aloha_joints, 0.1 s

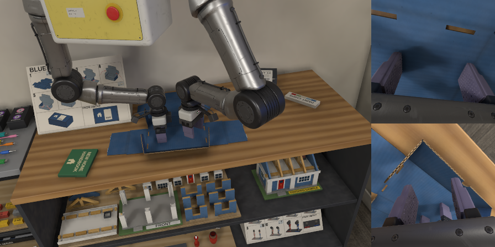R joints -27 33 -43 123 2 -81 -22, 108 -173 112, 0 0 -100, -96 27 0, 53. L joints 0 10 -66 86 5 -77 -5, 188 -4 15, 0 0 -100, 94 35 0, 88. Torso joints 709. Base. Camera -807 -489 824, 77 29 -58, 29 -95 -9
[0.003, 0.181, -1.146, 1.501, 0.080, -1.337, -0.081, 0.93, -0.474, 0.583, -0.756, 2.143, 0.040, -1.411, -0.384, 0.56, 0.709, 0.000, 0.000, 0.000]

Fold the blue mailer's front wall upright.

[0.007, 0.173, -1.152, 1.455, 0.081, -1.300, -0.092, 0.94, -0.404, 0.621, -0.868, 2.110, 0.044, -1.385, -0.566, 0.70, 0.708, 0.000, 0.000, 0.000]
